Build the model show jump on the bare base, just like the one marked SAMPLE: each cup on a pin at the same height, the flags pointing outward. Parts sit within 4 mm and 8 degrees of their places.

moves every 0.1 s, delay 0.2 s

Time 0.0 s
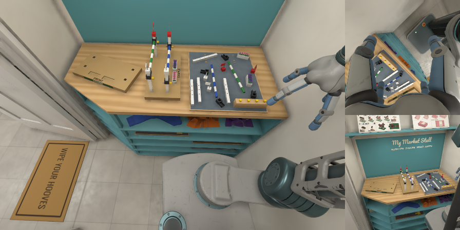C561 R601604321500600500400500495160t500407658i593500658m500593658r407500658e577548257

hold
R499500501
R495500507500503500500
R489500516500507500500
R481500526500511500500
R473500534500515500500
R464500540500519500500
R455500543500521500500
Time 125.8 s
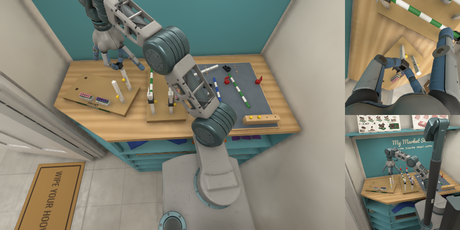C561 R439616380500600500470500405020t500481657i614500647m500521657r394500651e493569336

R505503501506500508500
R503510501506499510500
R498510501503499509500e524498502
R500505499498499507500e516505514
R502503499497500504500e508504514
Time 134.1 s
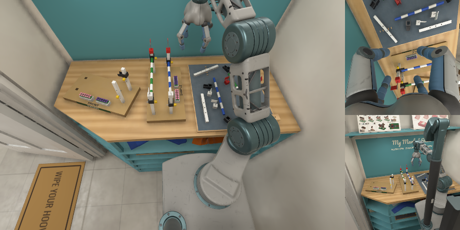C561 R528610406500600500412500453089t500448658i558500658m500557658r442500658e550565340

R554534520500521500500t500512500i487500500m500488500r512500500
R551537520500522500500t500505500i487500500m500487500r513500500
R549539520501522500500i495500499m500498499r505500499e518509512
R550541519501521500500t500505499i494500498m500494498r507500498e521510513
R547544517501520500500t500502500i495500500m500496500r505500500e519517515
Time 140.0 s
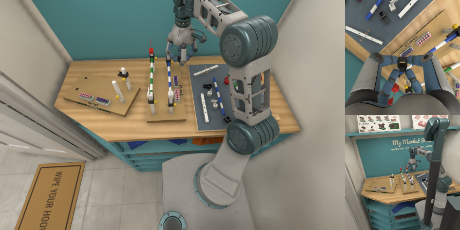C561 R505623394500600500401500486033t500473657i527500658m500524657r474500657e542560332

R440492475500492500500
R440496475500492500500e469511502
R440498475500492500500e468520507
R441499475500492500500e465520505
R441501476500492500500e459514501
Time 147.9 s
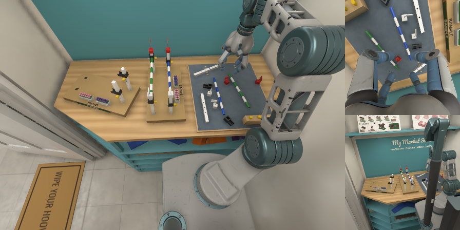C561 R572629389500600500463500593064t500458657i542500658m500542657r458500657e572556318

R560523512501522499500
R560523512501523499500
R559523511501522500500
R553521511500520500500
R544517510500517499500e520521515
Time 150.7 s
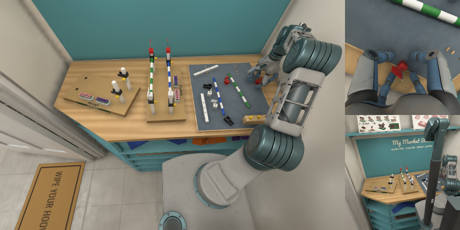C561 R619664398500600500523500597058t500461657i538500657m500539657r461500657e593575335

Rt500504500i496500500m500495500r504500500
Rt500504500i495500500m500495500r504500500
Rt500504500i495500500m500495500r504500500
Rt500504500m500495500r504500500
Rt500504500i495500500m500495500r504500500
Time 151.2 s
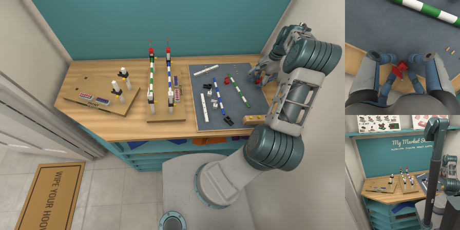C561 R619664398500600500523500597046t500467657i531500657m500532657r466500657e593575335

Rt500504500i495500500m500495500r504500500
Rt500504500i495500500m500495500r504500500
Rt500504500i495500500m500495500r504500500
Rt500504500i495500500m500495500r504500500
Rt500504500i495500500m500495500r504500500
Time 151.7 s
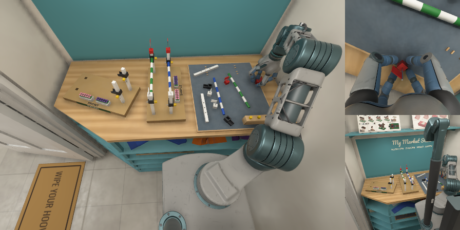C561 R619664398500600500523500597033t500473657i525500657m500525657r472500657e593575335

Rt500504500i495500500m500495500r504500500
Rt500504500i495500500m500495500r499500500
Rt500504500i495500500m500495500
Rt500504500i495500500m500495500
Rt500504500i495500500m500495500
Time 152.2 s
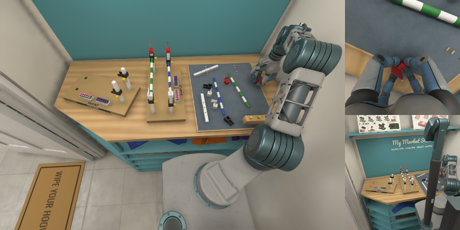C561 R619664398500600500523500597021t500478657i518500657m500519657r475500657e593575335

Rt500501499i497500498m500497498r503500499
Rt500503498i494500496m500493496r507500498
hold
Rm500494497
R500498500i496500498r502500499
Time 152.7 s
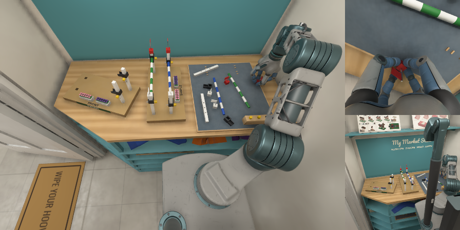C561 R619664398500600500523500597017t500480657i516500657m500516657r478500656e593575335

R500496500
R500493500
R498491500500499500500m500496498r500499500
R487490499500497500500t500502499i497500499r499500500
R473488498500493500500
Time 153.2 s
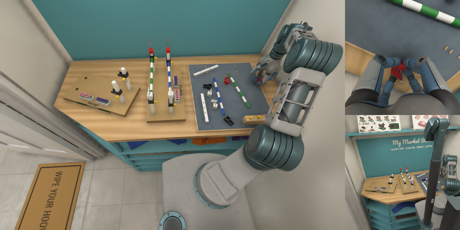C561 R619662398500600500523500597017t500480657i516500657m500517657r478500656e592574335

R457484496500489500500
R446480495500487500500r501500500e477482486
R440478495500485500500
R439477494499485501500
R438477494499484501500t500503499i496500498m500495497r502500499
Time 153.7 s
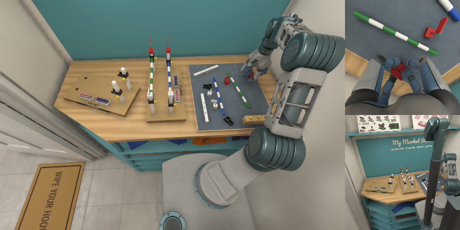C561 R595653396501600501503499600018t500480657i516500657m500517657r478500656e582565329

R438478495499484500500i495500498m500494497
R439478494500484500500
R438478495500485501500
R438478495499485501500
R438479495499484500500
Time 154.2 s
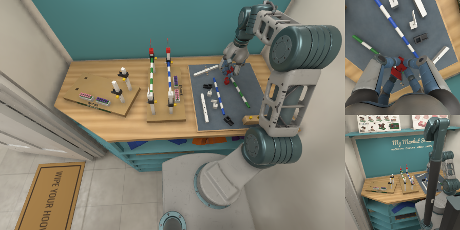C561 R562641393500600501474499597017t500480657i516500657m500517657r478500656e568558323

R437481495500484500500e477499500
R437482494500485500500
R438483494499485501500
R436484495499484501500
R436486495500484500500
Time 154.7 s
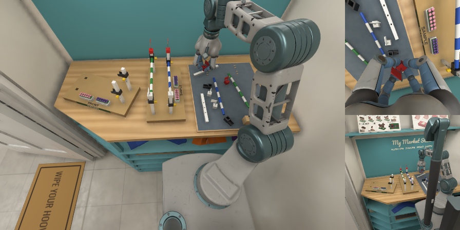C561 R528630390500600500447500585017t500480657i516500657m500517657r478500655e554556324

R436487494500485500500i498500499m500496498r501500500
R436488495500485500500t500502499i499499500
R436490495500484500500
R435490494500484501500
R435491494500485501500i499499499m499497499e460513514
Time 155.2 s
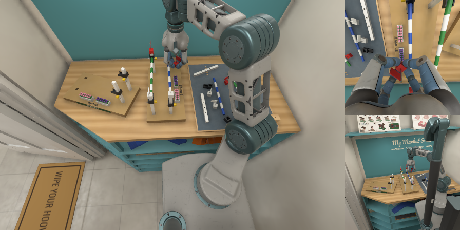C561 R497624387501600500427500568018t500480657i515500657m500517657r477500656e540557327

R436491495500485500500e456517516
R436491495500485500500t500503499i498499499m499496499r502500499e452517514
R435492495501484500500i497499499m499495498r503500499e448513512
R437493494501485500500i497499499m499494498e447516509
R445497495500489500500i497499498m499494497e450517506
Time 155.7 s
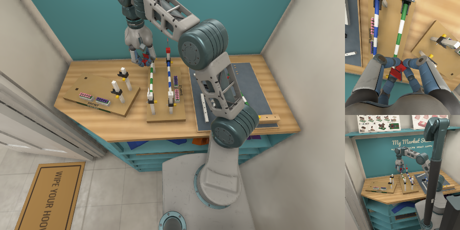C561 R463619384500600500411501545018t500480657i515500657m500517657r477500656e517564335

R456501496500492501500i497499498m499495497e459516504
R474504498t500503498m499495497
R489505500i498499499m499495497r504499498
R499503501t500503499i499499500m499496499r503500499
Ri500499500m499497499
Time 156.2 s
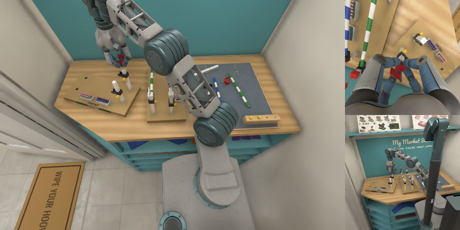C561 R440619382500600500405500530017t500480657i515500656m500516657r478500656e493572338

Ri500499500m499497499
R500500500i500499500m499496498
Ri499499500m499496498
Ri499499500m499496498
Ri499499500m499496499
Ri499499500m499496499
Rm498496499
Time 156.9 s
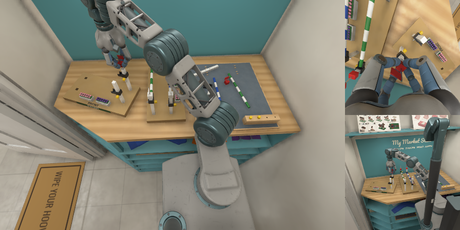C561 R439619382500600500405500530018t500480657i516500657m500517657r478500656e494572338

Rm498496498
Ri499499499m498496498
R501502499500501500500i499499499m498496498
R502504497500502500500i499499499m498496498
R503504497500502500500i499499500m498496498
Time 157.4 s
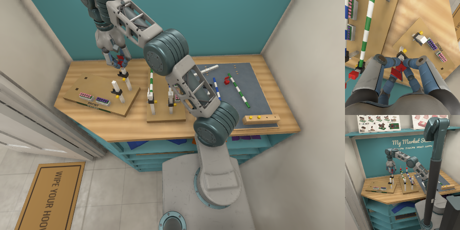C561 R440620382500600500405500531018t500480657i515500657m500517658r478500656e494572338

R502504497i499499500m498496498
R501504499i499499500m498496498
R500504499t500502499m498496498
R500505500i499499499m498496498
R500505500i499499499m498496498
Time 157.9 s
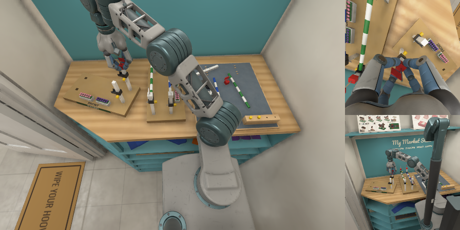C561 R440622381500600500405500533018t500480657i516500657m500517657r478500656e496571337

R500505500m498497499
R500505500m498497498
R501505499m498497498
R501505499m498496498
R500504500m498496499
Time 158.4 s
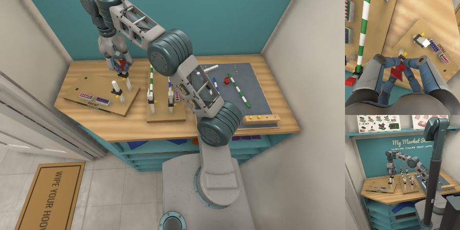C561 R440625381500600500405500533018t500480657i516500657m500517657r478500656e497572337

Rm498496499
R500501500m498496499
Rm498496498
Rm498496498
Rm498496498
Rm498497498
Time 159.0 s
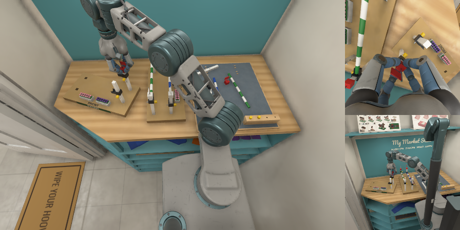C561 R440626381500600500405500533018t500480657i516500657m500517657r478500656e497572337

Rt500501499m499498499r501500499
Rt500499500i501500500m500499500r499500500
Rt500498500i502500500m500502500r498500500
Rt500496500i505500500m500504500r496500500
Rt500489500i514500500m500515499r489500500
Rt500482500i523500500m500523500r481500501
Rm500519500r486500501
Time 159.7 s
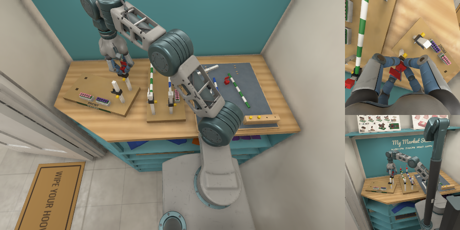C561 R440626381500600500405500533027t500475657i520500657m500521657r473500656e497572337

Ri513500500r492500501
hold
hold
R500496500
R500489500
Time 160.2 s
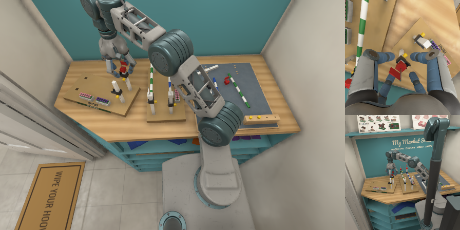C561 R440626381500600500405500533061t500460657i540500657m500540657r460500657e497572337

R503476501e496491498
R507462501
R519457502
R536462504
R544478506
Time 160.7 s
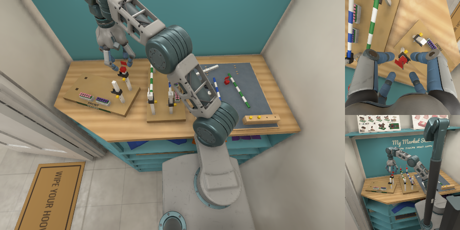C561 R444611382500600500405500532061t500460657i540500657m500540657r460500657e497568336

R539500505
R525513502
R511513501
R502507500
R500503500
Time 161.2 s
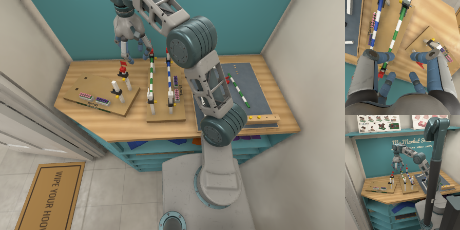C561 R460610383500600500405500532061t500460657i540500657m500540657r460500657e510562334

R500501500
hold
hold
Rt500497501i505500502m500503501r495500501
Rt500484504i522500504m500516504r478500504
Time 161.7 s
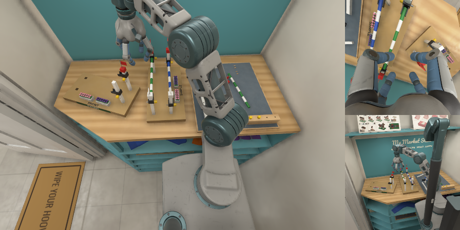C561 R460611384500600500405500533061t500460657i540500657m500540657r460500657e511562334

Rt500469505i550500501m500535504r445500498
Rt500458501i565500490m500541501r430500486
Rt500463497i557500483m500539497r438500478
Rt500476495i535500483m500525495
Rr482500488
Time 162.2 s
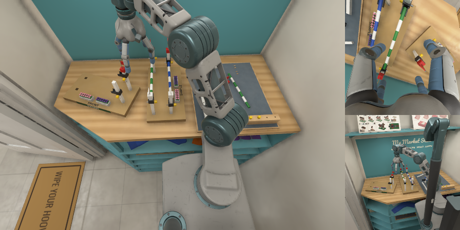C561 R460611383500600500405500533144t500417661i601500654m500580661r394500651e511562334

Ri513500490r492500494
hold
R505500501500501500500t500512500m500488500
R515500502500503500500
R530501503500506500500t500511500m500488500
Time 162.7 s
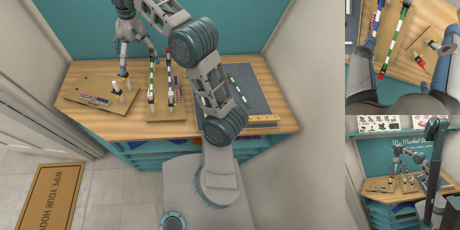C561 R461611384500600500406500533160t500409658i623500639m500591658r376500638e511562334

R545501505500509500500t500511500m500489500
R557501507500511500500t500511500m500489500e538483488
R563502508500512500500t500511500m500489500e534480482
R565504508500513500500t500511500m500489500
R565506507500513499500t500511500m500489500
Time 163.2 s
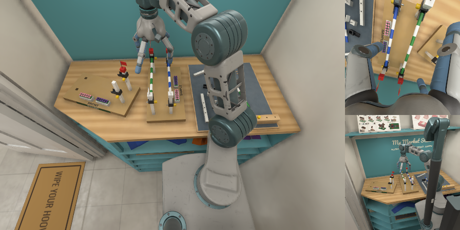C561 R485612387500600500412499548124t500429658i624500638m500572658r376500638e528555329

R567508508499513500500t500511500m500489500
R565510508500513500500t500511500m500489500
R564512508500514499500t500511500m500489500
R563513508500513499500t500512500m500488500
R563516508500513500500t500512500m500488500
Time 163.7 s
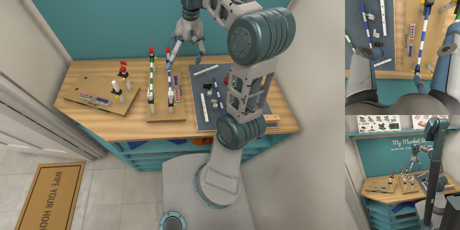C561 R520616391500600500427500568092t500446658i624500638m500557658r376500638e546552323

R563519508500513500500t500513500m500488500
R562521507500513500500t500513500m500487500
R561522507500513499500t500513500m500487500
R559526507500513499500t500513500m500487500
R556531508500513500500t500506499m500487499
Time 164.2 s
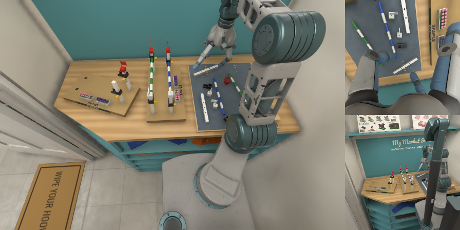C561 R554627395500600500446500584055t500465658i624500638m500539658r376500638e558553324

R546535506500510500500t500506499m500494499
R531538504t500503500m500494500e517509510
R515532502501501499500t500503500m500497499r501500501e511508507
R505520500t500505498i497500502m500492497r503500503
R500509500t500502499i500500499m500498499r501500500
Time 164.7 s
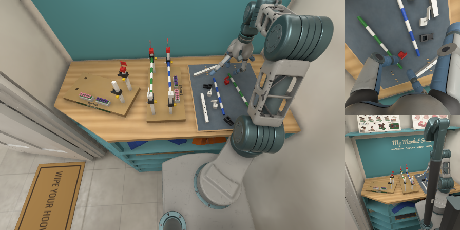C561 R575645398500600499458500591033t500475658i624500638m500527657r376500638e568557330

Rt500504498i499500501m500494498r501500501
R499501500t500499501i502500499m500501501r499500499
Rt500502500i499500502m500497499r501500500
Rt500505498i493500506m500493497r504500504
Rt500498501i501500499m500503502r499500499
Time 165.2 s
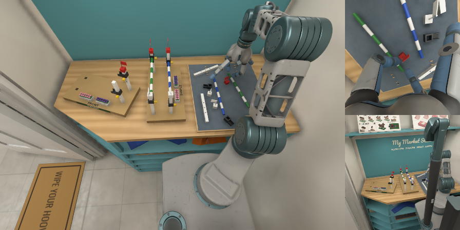C561 R575647398500600500458500591026t500477656i623500639m500522656r377500639e568558330

hold
Rm500506503r497500497
Ri502500498
Rt500499500
hold
R500505500
